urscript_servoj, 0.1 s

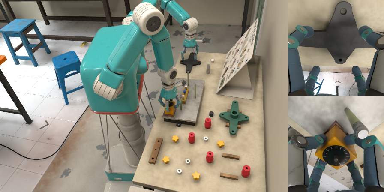R joints 150 18 -144 136 -19 8 -29, 274 -124 89, -1 2 -100, -19 -98 -2, 44, tips 0 -29 123, 27 0 122, 0 29 123, -26 0 123. L joints 79 87 -91 119 -88 68 -6, 384 381 56, -1 0 -100, 60 -80 -1, 95, tips 0 54 123, 54 0 123, 0 -54 123, -54 0 123. Torso joints 395. Base. Camera 361 -1049 983, -17 74 -66, 99 11 -13
servoj([2.6223, 0.3072, -2.5056, 2.3778, -0.3362, 0.1477, -0.5094]) # right
rq_move(165) # right
set_thumb([0.000, -0.029, 0.123]) # right
set_index([0.027, 0.000, 0.122]) # right
set_middle([0.000, 0.029, 0.123]) # right
set_ring([-0.026, 0.000, 0.123]) # right
servoj([1.3836, 1.5208, -1.5926, 2.0726, -1.5392, 1.1865, -0.1029]) # left
rq_move(63) # left
set_thumb([0.000, 0.054, 0.123]) # left
set_index([0.054, 0.000, 0.123]) # left
set_middle([0.000, -0.054, 0.123]) # left
set_ring([-0.054, 0.000, 0.123]) # left
set_torso([0.395])
set_base([0.000, 0.000, 0.0000])

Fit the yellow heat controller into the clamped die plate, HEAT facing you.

servoj([2.6112, 0.2929, -2.5090, 2.3777, -0.3371, 0.1295, -0.5074]) # right
rq_move(196) # right
set_thumb([0.000, -0.013, 0.117]) # right
set_index([0.009, -0.002, 0.115]) # right
set_middle([-0.003, 0.009, 0.115]) # right
set_ring([-0.006, -0.002, 0.115]) # right
rq_move(62) # left
set_thumb([0.000, 0.055, 0.123]) # left
